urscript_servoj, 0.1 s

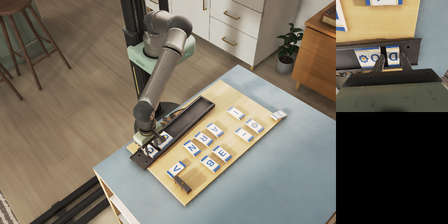R joints 16 59 -49 77 46 64 105, 493 -429 39, 0 0 -100, 8 -100 0, 43. Torso joints 510. Base. Camera 1140 -811 1091, -53 40 -75, 66 74 -7
servoj([0.2809, 1.0282, -0.8533, 1.3462, 0.7957, 1.1236, 1.8300])
rq_move(156)
set_torso([0.510])
set_base([0.000, 0.000, 0.0000])

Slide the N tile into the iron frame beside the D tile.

servoj([0.2337, 0.9994, -0.8742, 1.3403, 0.7785, 1.1595, 1.9033])
rq_move(135)
